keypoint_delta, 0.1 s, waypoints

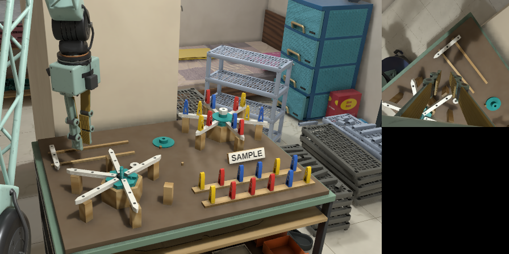R -290 652 1192, 2 100 -1, 42 0 91, 29. Base. Camera 1538, 2 45 89, 100 -5 0

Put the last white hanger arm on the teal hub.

R446513529480501514513501489 B500500500
